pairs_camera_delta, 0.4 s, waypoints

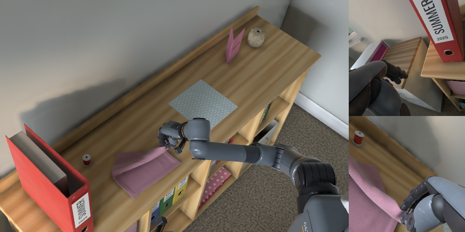R -25 105 1647, -11 60 79, -70 -61 37, 0, tips 18 44 121, 25 59 125, 6 59 124, -13 54 121. L -146 423 1247, -10 62 78, 99 4 9, 96, tips 17 13 122, 29 -106 123, 6 -107 125, -18 -107 121. Camera 1421, 10 -62 -78

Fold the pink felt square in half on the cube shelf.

R: position x=+2 y=+4 z=+0 rotation rx=-0.7 ry=+0.1 rz=-0.3 thumb thumb_x=+2 thumb_y=+19 thumb_z=-9 index index_x=-1 index_y=-16 index_z=-6 middle middle_x=+0 middle_y=-8 middle_z=-3 ring ring_x=+0 ring_y=+1 ring_z=+0 | L: position x=+0 y=+0 z=+0
